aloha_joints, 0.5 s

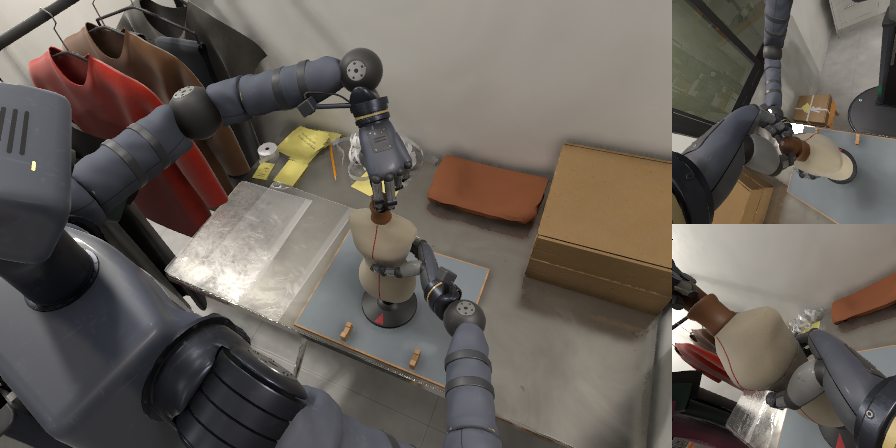R joints 17 44 -39 93 136 -34 -12, 494 -101 231, -19 97 -17, 98 19 1, 70, tips 14 4 124, 21 89 126, 4 88 125, -13 87 121, -28 106 101. L joints 88 4 -78 64 118 -86 -67, 498 -99 393, -1 -1 -100, 62 78 -1, 19, tips 15 -29 124, 24 -65 125, 6 -63 125, -10 -43 56, -22 -42 51. Torso joints 794. Base. Camera 44 -444 1005, 45 47 -76, 59 -79 -14
[1.537, 0.066, -1.359, 1.113, 2.052, -1.494, -1.177, 0.20, 0.015, -0.029, 0.124, 0.024, -0.065, 0.125, 0.006, -0.063, 0.125, -0.010, -0.043, 0.056, -0.022, -0.042, 0.051, 0.297, 0.775, -0.683, 1.615, 2.370, -0.596, -0.209, 0.73, 0.014, 0.004, 0.124, 0.021, 0.089, 0.126, 0.004, 0.088, 0.125, -0.013, 0.087, 0.121, -0.028, 0.106, 0.101, 0.794, 0.000, 0.000, 0.000]

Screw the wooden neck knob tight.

[1.540, 0.041, -1.357, 1.074, 2.058, -1.538, -1.231, 0.05, 0.016, -0.048, 0.118, 0.022, -0.055, 0.122, 0.005, -0.054, 0.121, -0.010, -0.043, 0.056, -0.021, -0.041, 0.051, 0.297, 0.777, -0.683, 1.614, 2.371, -0.597, -0.206, 0.57, 0.016, 0.024, 0.123, 0.021, 0.079, 0.126, 0.005, 0.082, 0.125, -0.013, 0.084, 0.121, -0.028, 0.106, 0.101, 0.794, 0.000, 0.000, 0.000]
